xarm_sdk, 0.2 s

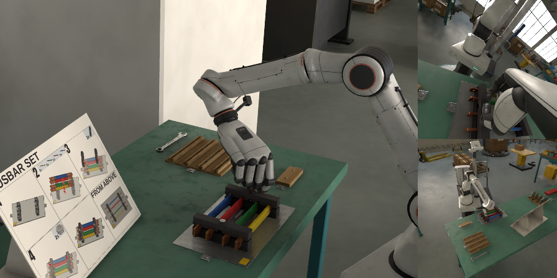R 476 188 921, -7 0 -100, -100 7 7, 0, tips 24 51 154, 26 79 156, 9 64 89, -15 61 80, -32 59 72. Base. Camera -545 1387 1772, 64 -65 -41, -70 -72 4
arm.set_servo_cartesian([475.8, 187.6, 920.7, 176.2, -0.3, -93.7])
arm.set_gripper_position(0)
arm.move_thumb(23.8, 50.9, 154.1)
arm.move_index(26.1, 79.3, 156.1)
arm.move_middle(9.5, 64.0, 88.8)
arm.move_ring(-14.5, 60.6, 79.7)
arm.move_little(-31.6, 59.0, 72.2)
base.move(0.0, 0.0, 0.0)

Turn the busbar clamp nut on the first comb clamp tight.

arm.set_servo_cartesian([475.8, 186.2, 921.8, 176.2, -0.2, -81.2])
arm.set_gripper_position(17)
arm.move_thumb(23.8, 48.4, 154.1)
arm.move_index(25.6, 82.9, 156.1)
arm.move_middle(9.5, 63.6, 90.3)
arm.move_ring(-14.7, 60.2, 80.6)
arm.move_little(-30.8, 58.9, 72.5)
base.move(0.0, -0.2, 0.0)
